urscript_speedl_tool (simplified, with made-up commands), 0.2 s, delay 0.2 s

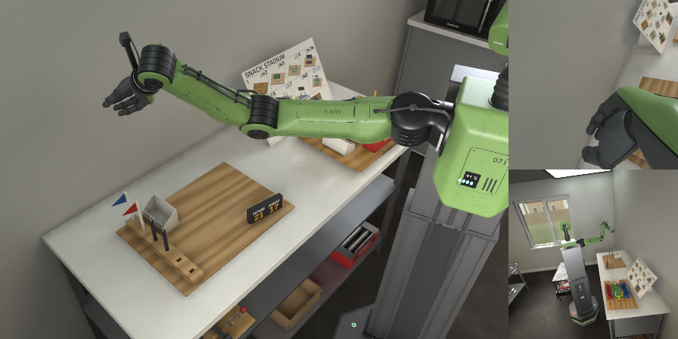R -334 556 887, -85 53 0, 30 47 83, 17, tips 15 31 124, 21 63 125, 4 63 125, -13 64 121. Base. Camera 1917, 0 65 76, 100 0 0

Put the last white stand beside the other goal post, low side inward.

speedl(in_tool([-0.068, 0.043, 0.050, 0.00, 0.00, 0.00]), a=5)
rq_move(210)
set_thumb([0.000, 0.000, 0.000])
set_index([0.000, 0.000, 0.000])
set_middle([0.000, 0.000, 0.000])
set_ring([0.000, 0.000, 0.000])
set_base([0.000, 0.000, 0.00])
